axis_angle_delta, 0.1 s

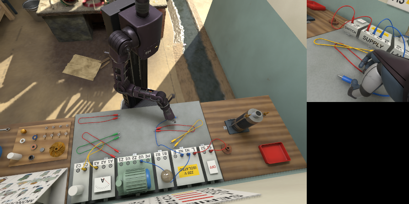R 434 -70 42, 17 34 -93, 90 -43 0, 20, tips 14 17 90, 14 63 92, 6 37 62, -8 34 56, -18 33 50. Base. Camera 598 -461 1026, -31 33 -89, 68 73 3

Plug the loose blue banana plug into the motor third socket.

position: -0.1 0.1 -1.1; rotation: -0.15 0.27 -0.95 0.7; gripper: 2.1; thumb: 0.0 0.0 0.0; index: 0.0 0.0 0.0; middle: 0.0 0.0 0.0; ring: 0.0 0.0 -0.1; little: 0.0 -0.1 0.0
base: 0.0 0.0 0.0
